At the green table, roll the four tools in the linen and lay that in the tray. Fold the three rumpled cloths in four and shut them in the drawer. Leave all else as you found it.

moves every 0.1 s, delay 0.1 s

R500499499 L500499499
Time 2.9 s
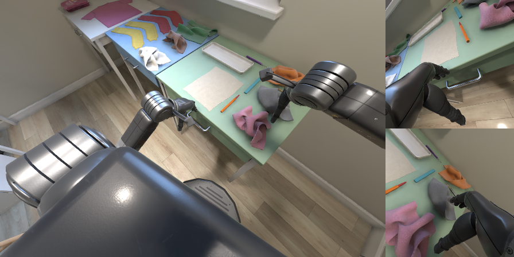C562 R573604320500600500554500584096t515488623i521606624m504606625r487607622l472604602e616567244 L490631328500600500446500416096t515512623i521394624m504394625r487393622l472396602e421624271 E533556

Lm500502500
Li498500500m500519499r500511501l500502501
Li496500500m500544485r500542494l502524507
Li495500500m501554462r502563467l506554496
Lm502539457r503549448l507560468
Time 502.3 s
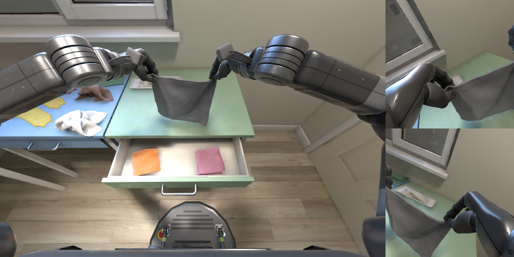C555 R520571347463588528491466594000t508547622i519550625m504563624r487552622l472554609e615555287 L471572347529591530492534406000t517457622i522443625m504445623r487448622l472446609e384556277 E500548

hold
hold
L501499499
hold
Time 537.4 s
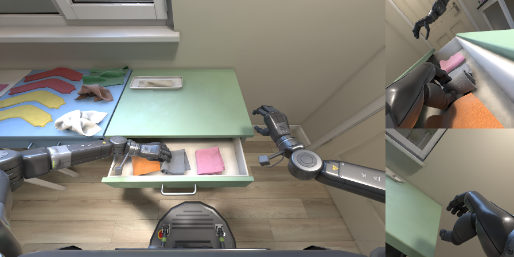C555 R568611333487570571488428568045t515517624i521577625m504577626r487577621l473579609e639567242 L470662311547588501412547499009t515461623i521437626m504438625r487441622l473440609e385582270 E500548

L497494499500500503500t499514501i500494500m500494500r501491500l500492500
L496494500500500503500t499509501i500498500m500497500r500497500l500497500
L497493500t500509500i500494500m500494500r500494500l500493500
L498492500500500502500t500501500i500499500m500498500r500498500l500497500
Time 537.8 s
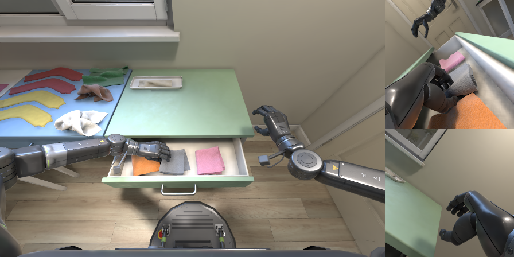C555 R568611333487570571488428568045t515517624i521577625m504577626r487577621l473579609e639567242 L469660311544590501410544499026t515475625i521433625m504433625r487433622l473432609e384579270 E500548

L498491499500500503500t500505500i500494500m500494500r500493500l500493500
L499489499500500503500t500501500i500498500m500498500r500498500l500498500
L501484500500500503500t500506500i500493500m500494500r500494500l500493500
L504480499500500504500l500495500
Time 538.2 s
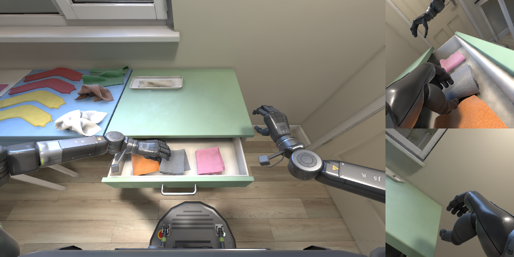C555 R568611333487570571488428568045t515517624i521577625m504577626r487577621l473579609e639567242 L468656311540591501409540499035t515478624i521428625m504428625r487427622l473426609e383575271 E500548

L508477499500498506500
L511478497499496507500i500499500
L514480497499495506500
L514484497500496505500
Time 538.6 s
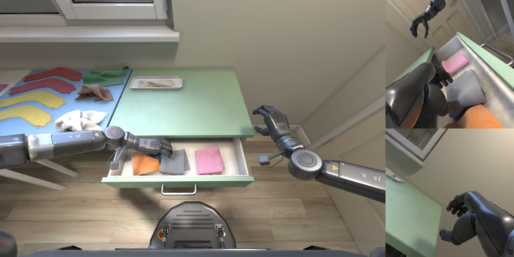C555 R568611333487569571488428568045t515517624i521577625m504577626r487577621l473579609e639567242 L471648311533595501406533495043t515482624i521424625m504424625r487423622l473421609e382566273 E500548

L510491498500497503500
L504496499500499501500
hold
hold
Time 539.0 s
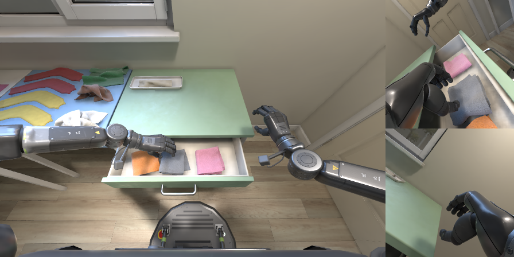C555 R568611333487570571488428568045t515517624i521577625m504577626r487577621l473579609e639567242 L474645310529596502405529492044t515483624i521424625m504424625r487423622l473421609e383562276 E500548

hold
L503500499500501500500m500499500
L508501498t500501500i500499500r500499500l500499500
L514502496500502499500
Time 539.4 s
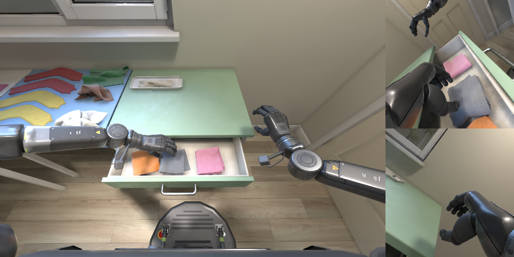C555 R568611333487570571488428568045t515517624i521577625m504577626r487577621l473579609e639567242 L476645310529596502405529493044t515483624i521423625m504423625r487423622l473421609e384562277 E500548

L517503495500503498500t500501500m500499500r500498500
L519503495500504498500r500499500
L519502495500504499500t500501500i500499500m500499500r500499500l500499500
L519502495500503499500
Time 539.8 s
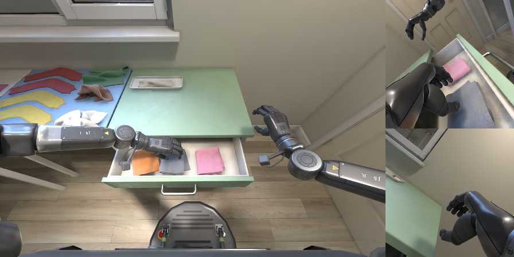C555 R568611333487570571488428568045t515517624i521577625m504577626r487577621l473579609e639567242 L483646308531595500405531498046t515484624i521423625m504422625r487422622l473420609e388565281 E500548

L518502495501503498500t500502500i500499500m500499500r500499500l500499500
L518503495501503498500i500499500
L518503494500503499500i500499500m500499500r500499500l500499500
L519502495500503499500m500499500r500499500
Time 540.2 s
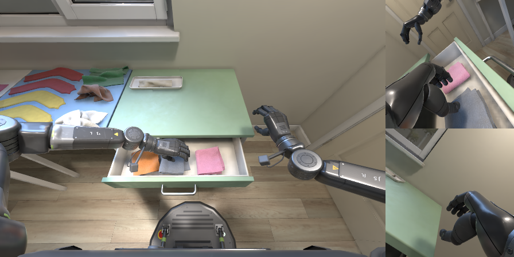C555 R568611333487570571488428568045t515517624i521577625m504577626r487577621l473579609e639567242 L491648306533594499406533502049t515485624i521421625m504421625r487421622l473419609e393568285 E500548

L519502495500503498500t500501500i500499500m500499500r500499500l500498500
L518503495500503498500m500499500r500499500l500499500
L518504494500503498500t500501500i500498500m500499500r500499500l500499500
L516507495500503499500m500499500r500499500
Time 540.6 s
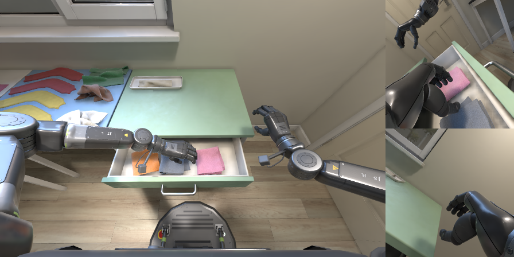C555 R568611333487570571488428568045t515517624i521577625m504577626r487577621l473579609e639567242 L499649304535594498406535506050t514486624i521420625m504420625r487420622l473417609e398571288 E500548

L514510495500503499500t501501500m500499500r500499500l500499500
L511514495500504499500
L508515495500503498500t500501500m500499500r500499500
L506515495500503499500t500501500
